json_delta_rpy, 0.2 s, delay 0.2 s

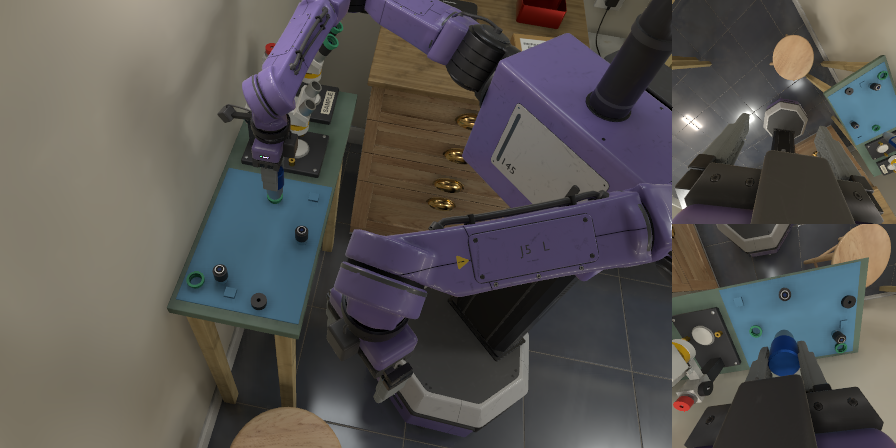R 467 -330 207, 1 0 -100, 68 73 1, 38. L 576 113 405, 0 0 -100, 0 -100 0, 94. Camera 749 259 1012, -34 -44 -83, -85 53 6

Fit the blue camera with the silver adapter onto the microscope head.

{"right": {"position": {"x": -26.0, "y": -36.3, "z": 12.5}, "grip": 0.00}}
